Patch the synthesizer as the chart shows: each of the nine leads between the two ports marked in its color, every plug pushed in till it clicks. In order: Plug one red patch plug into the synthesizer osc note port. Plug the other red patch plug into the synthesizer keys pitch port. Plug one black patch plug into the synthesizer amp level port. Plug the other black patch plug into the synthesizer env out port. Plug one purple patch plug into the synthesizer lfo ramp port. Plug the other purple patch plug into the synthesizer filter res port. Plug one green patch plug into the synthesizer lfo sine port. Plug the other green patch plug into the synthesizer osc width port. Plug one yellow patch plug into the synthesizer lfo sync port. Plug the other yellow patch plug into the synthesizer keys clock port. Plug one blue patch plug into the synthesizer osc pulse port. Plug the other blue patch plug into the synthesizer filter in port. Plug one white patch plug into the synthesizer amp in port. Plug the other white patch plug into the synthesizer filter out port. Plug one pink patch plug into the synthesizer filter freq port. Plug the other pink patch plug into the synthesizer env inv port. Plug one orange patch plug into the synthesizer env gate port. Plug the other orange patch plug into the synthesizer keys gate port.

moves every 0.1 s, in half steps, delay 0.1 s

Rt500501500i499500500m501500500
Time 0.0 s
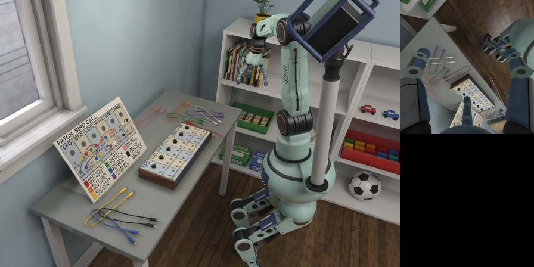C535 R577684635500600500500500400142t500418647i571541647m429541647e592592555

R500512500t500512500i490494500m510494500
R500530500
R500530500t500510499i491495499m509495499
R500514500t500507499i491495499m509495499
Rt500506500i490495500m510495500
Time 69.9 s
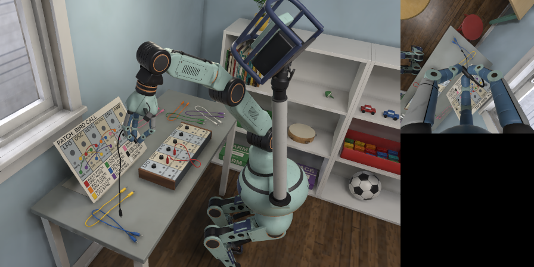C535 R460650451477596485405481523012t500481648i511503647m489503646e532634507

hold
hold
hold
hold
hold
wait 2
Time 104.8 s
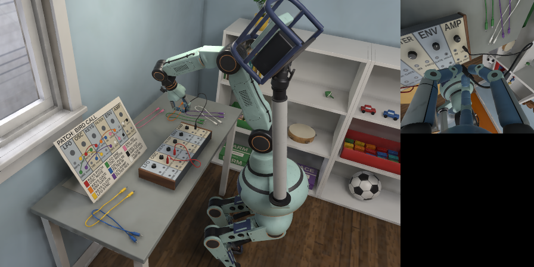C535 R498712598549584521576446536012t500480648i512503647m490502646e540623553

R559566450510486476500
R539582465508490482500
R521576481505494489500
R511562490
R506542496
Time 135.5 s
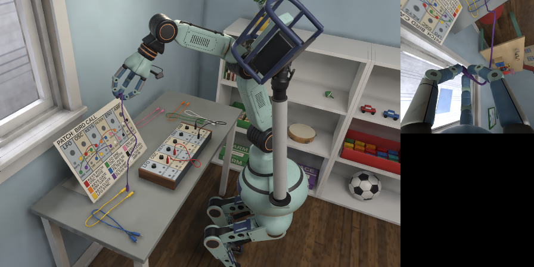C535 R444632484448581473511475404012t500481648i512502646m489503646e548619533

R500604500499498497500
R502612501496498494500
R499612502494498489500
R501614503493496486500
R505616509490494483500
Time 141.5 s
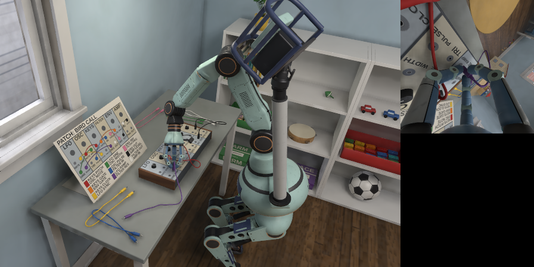C535 R487740523505576435499435424011t500483647i512502646m489503646e536625550

R500506500
hold
hold
hold
hold
R500504500509500500500t500497499i507509500m492508500
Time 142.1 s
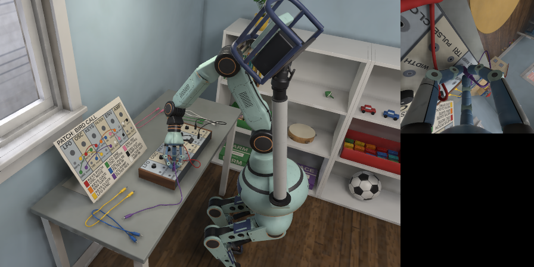C535 R487741523505576435499435424011t500483647i512503646m489503646e536625550

R501502498519498502500t500496499i508510500m490509500
R501498492534498502500i508511500m490509500
R502492490549500504500t500497500i504504501m495504501
R502492490559500506500t500499500i500499500m500500501
R500492489560498507500t500501500m502498500
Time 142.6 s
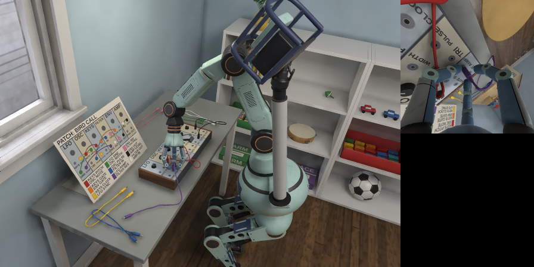C535 R487741523504589455500455410029t500479646i519513646m480512646e543621545

R499492488552498505500
R497494492541500505500i499499500
R500498496527500503500
R501500498514500502500
hold
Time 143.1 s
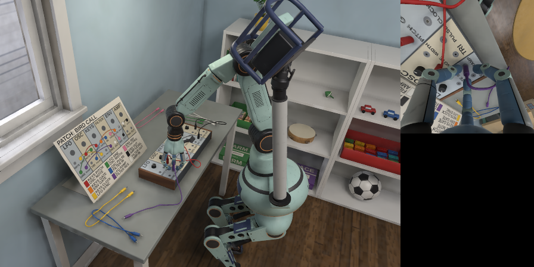C535 R487740522500600497503497400025t500480646i518510646m482511646e548618540

hold
hold
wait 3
R502502501
hold
R500500500
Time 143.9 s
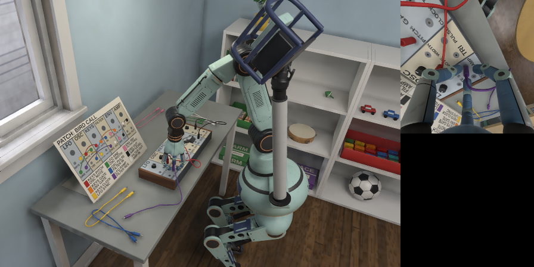C535 R487740522500600499503499400025t500480646i518510646m482511646e548618539

hold
Rt500504500i496498500m504498500
R499502502
R500502504t500504500i496498500m504498500
Rt500504500i496497500m504497500
R500500500t500504500i496497500m504497500
Rt500504500i496497500m504497500
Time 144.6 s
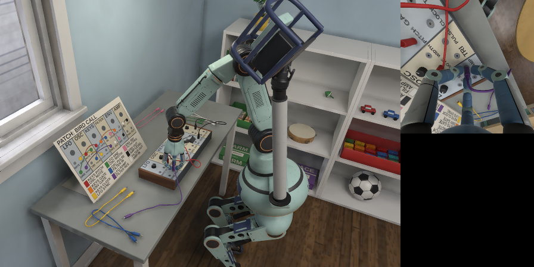C535 R487740523500600499503499400015t500485646i513508647m486508647e548618539

Rt500504500i496498500m505497500
Rt500499500i499500499m501499499
R500502500t500508496i489494493m512494493
R500506500t500517490i479488484m522488484
R499510502t500522486i473484478m527484478
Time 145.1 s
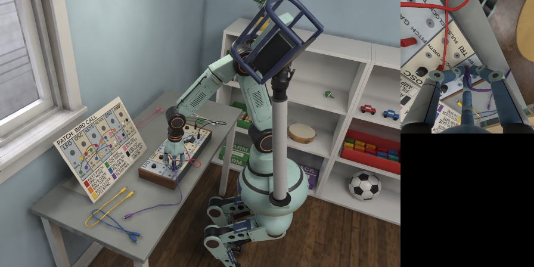C535 R487740523500600499503499400008t500487646i510506646m489506647e548618539

R501514503i474485480m526485479
R501516503m526485480
R501518503t500520488
R500520500
R500516500
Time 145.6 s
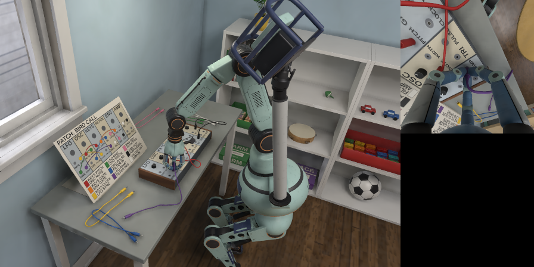C535 R487742523500600499503499400005t500490645i509505645m491506645e547619539

hold
R502508501
R502504501
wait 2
R502502501t500510494i486492491m514492491
R502498501t500501500i499500500m501500500
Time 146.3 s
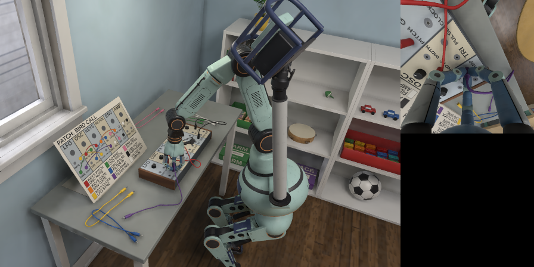C535 R487743523500600499503499400005t500490645i509505645m491506645e547619539

R502490501t500498500i502501500m498501500
R501476503t500498500i502501500
R500456500m500500499
R500442500
R500442500t500498500i502501500m499501500
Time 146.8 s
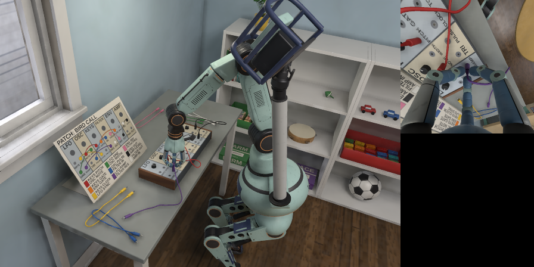C535 R487736523500600499503499400010t500487645i511507645m488507646e550617540

R500448500t500497501i503501501m498501501
R498434499i503501501m498501501
R498418499t500498501i502501501
R502426501
R502444501m499500500
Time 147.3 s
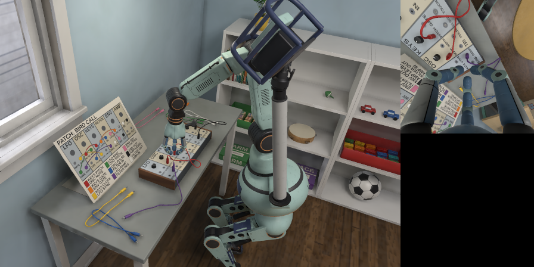C535 R487717523500600499503499400016t500484646i514508646m487508646e561614542

R497462501
R497474501
R500486500
R500494500
R500498500
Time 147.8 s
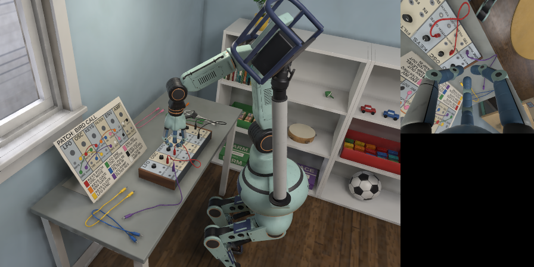C535 R487709523500600499503499400017t500484646i514508646m486508646e565613543

hold
hold
B500498500
B501491500
B503482500
R500500504500500500500 B504476500
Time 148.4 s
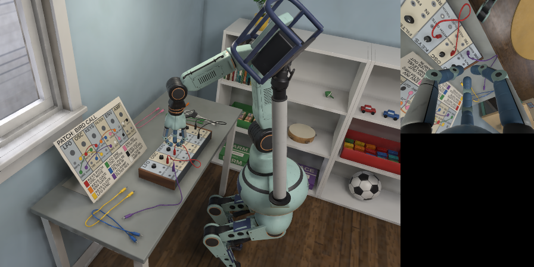C535 R487709524500600500503500400017t500484646i514508646m486508646e565613545

B504474500
R500500500 B504477499
B503484499
hold
hold
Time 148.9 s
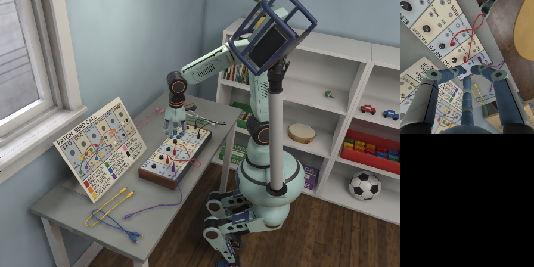C535 R486709538500600499502499400017t500484646i514508646m486508646e564613557

hold
hold
hold
hold
hold
R494500480
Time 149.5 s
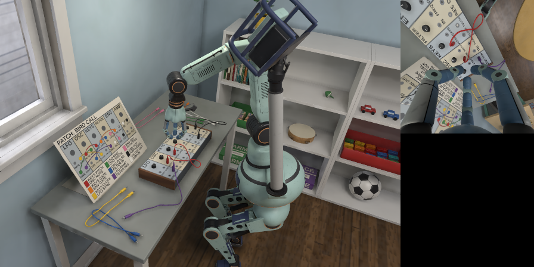C535 R486709537500600500502500400017t500484646i514508646m486508646e564613557

R484502456500496500500
R475504432502480501500
R469504412504460500500
R463504394508440501500
R461504385509426504500
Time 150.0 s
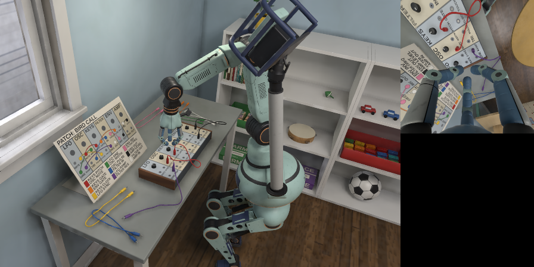C535 R481709523500600502518502402017t500483646i514508646m486508646e556615553

R461504380508416506500
R462504387508412508500
R463506394507410510500
R465508395504408511500
R463518399501408512500
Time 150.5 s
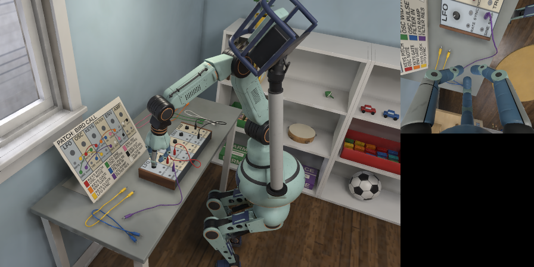C535 R470710493491599508582512444017t500483646i514508646m486508646e541623539

R461534404501408513500
R458560416498412514500
R456582431497416512500
R460592452496428509500
R467590470494444508500
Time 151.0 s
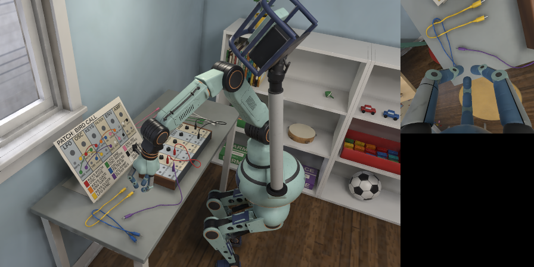C535 R459723468479598496595522523017t500483646i514508646m486508646e532632526

R475576482495462507500
R481558488496480505500
R486538492
R491522496499498502500
R496512498
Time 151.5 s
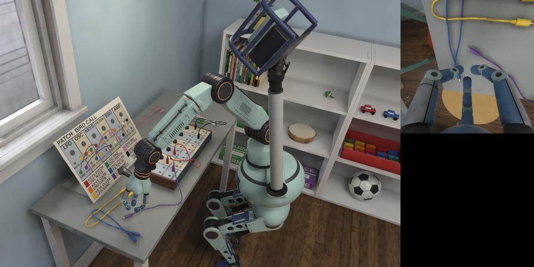C535 R452741462478596486582526550017t500483646i514508646m486508646e524640521

hold
hold
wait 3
R498500499
hold
hold
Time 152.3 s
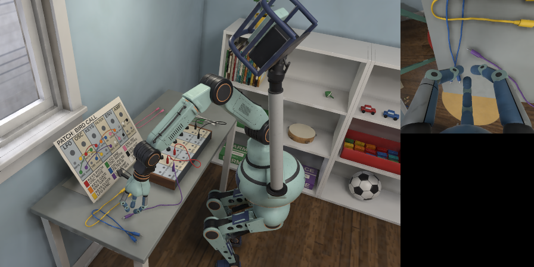C535 R452743461477596486582527550017t500483646i514508646m486508646e523641521

hold
R489514510
R480530520
R479544523500502500500
R482550521
R487546514
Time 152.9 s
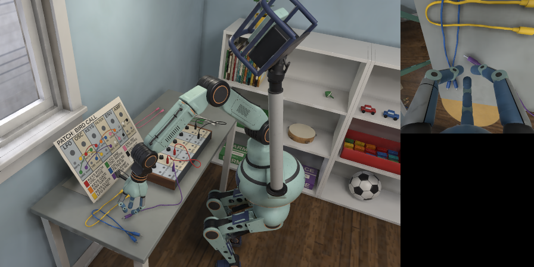C535 R449747464477596486582527550017t500483646i514508646m486508646e520644521

R493538506
R499526502
R500516500
R500508500
R500506500
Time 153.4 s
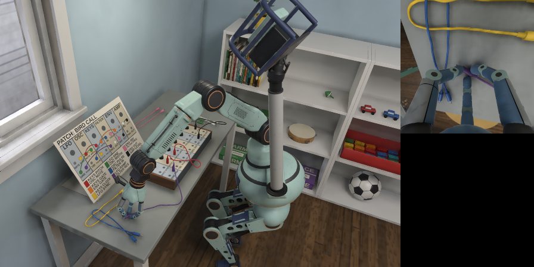C535 R447757466477596486582527550017t500484646i514508646m486508646e517648520

hold
hold
R500504500t500499501
R496504498
Rt500498501
R497506497
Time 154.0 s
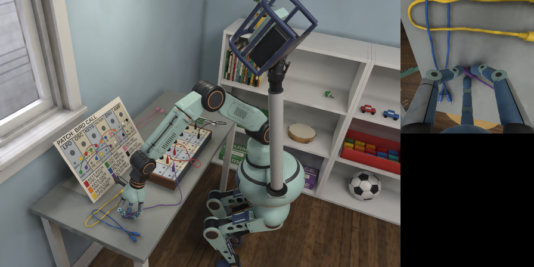C535 R446757466477596486582527550016t500484646i514508646m486508646e517648520

hold
hold
R500504500
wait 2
Ri487492495m514492495
hold
